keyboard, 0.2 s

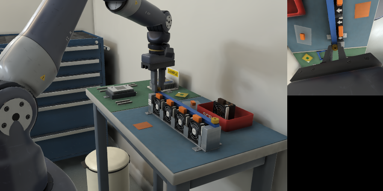R 49 296 956, 0 100 -1, -79 0 -61, 18. Base. Camera 382, 0 32 95, 100 0 0

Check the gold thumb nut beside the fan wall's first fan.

> e10 x10
